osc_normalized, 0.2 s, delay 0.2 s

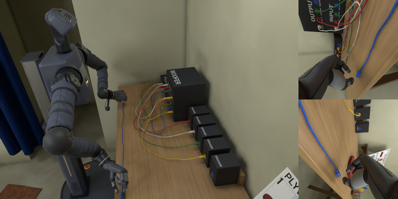R 244 -497 44, -2 -71 -70, 100 -7 3, 6, tips 15 31 125, 15 62 126, 7 43 74, -10 41 66, -21 39 59. L 295 276 44, 8 70 -71, -100 8 -3, 6, tips 15 -31 125, 15 -62 125, 6 -43 75, -10 -40 66, -21 -39 60. Base. Camera 335 -1157 915, 10 84 -53, 98 -16 -7

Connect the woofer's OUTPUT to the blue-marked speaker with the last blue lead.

[-0.005, 0.000, -0.065, 0.000, 0.000, 0.000, 0.86, 0.000, 0.000, 0.000, 0.000, 0.000, 0.000, 0.000, 0.000, 0.000, 0.000, 0.000, 0.000, 0.000, 0.000, 0.000, 0.001, 0.001, -0.066, 0.000, 0.000, 0.000, 0.87, 0.000, 0.000, 0.000, 0.000, 0.000, 0.000, 0.000, 0.000, 0.000, 0.000, 0.000, 0.000, 0.000, 0.000, 0.000, 0.000, 0.000, 0.000]
